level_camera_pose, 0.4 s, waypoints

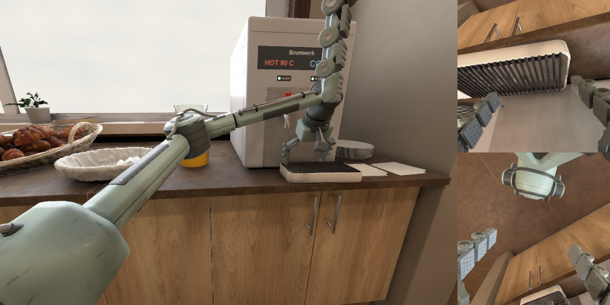R 144 -1 130, 0 100 0, -77 0 63, 116. L 256 185 582, 9 84 53, -99 13 -3, 116. Camera 254, 0 26 96, 100 0 0
R536500282500600500423500563116 L564546396509584553401513497116

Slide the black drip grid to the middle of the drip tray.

L560537378509584553401512497116
